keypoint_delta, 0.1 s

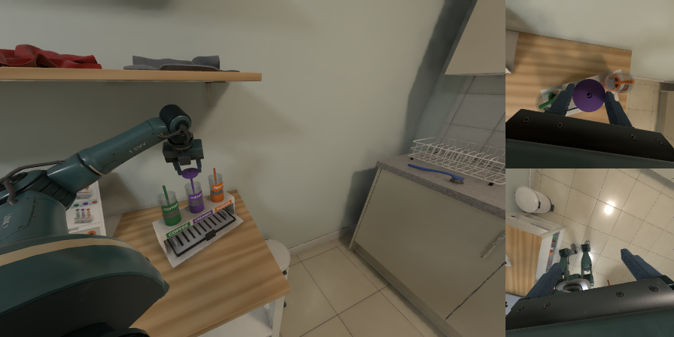R 422 56 75, 0 100 0, 83 0 -56, 110. L -224 272 531, -12 91 41, 96 0 28, 56. Base. Head 34 27. Camera 553, 0 45 89, 100 0 0

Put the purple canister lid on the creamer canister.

R500500500 L500507500494500498506500502 B500500500
